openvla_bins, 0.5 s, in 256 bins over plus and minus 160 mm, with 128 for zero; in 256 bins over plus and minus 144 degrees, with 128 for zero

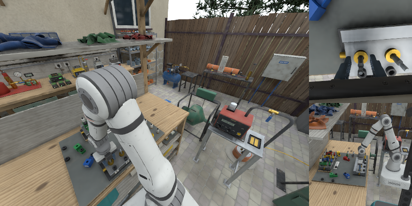R -269 348 626, 0 81 58, 69 -42 59, 42. Base. Camera 728, 0 -81 -58

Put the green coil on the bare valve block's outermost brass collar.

82 102 132 128 101 109 120 128 128 128
